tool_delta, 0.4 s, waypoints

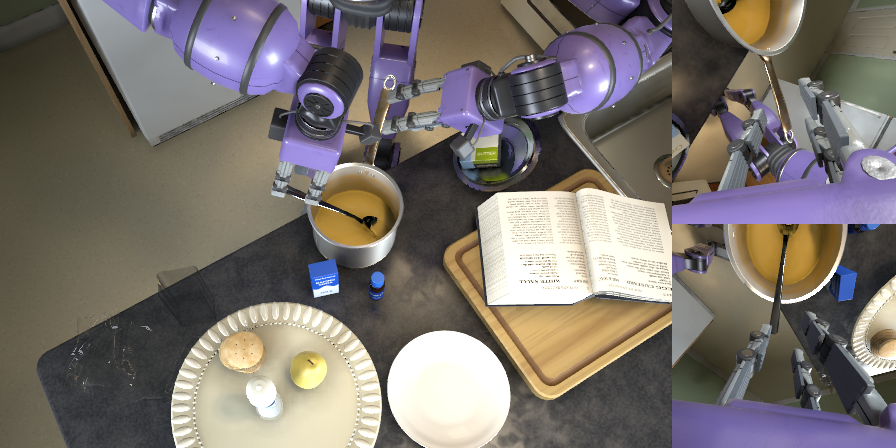R -72 947 512, -21 98 -1, -16 -5 -99, 36. L 105 958 632, -65 71 29, -74 -67 -3, 50. Camera 1154, -1 91 42, 100 2 0

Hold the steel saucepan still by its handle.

R510489509505488497499 L495489525495490490499
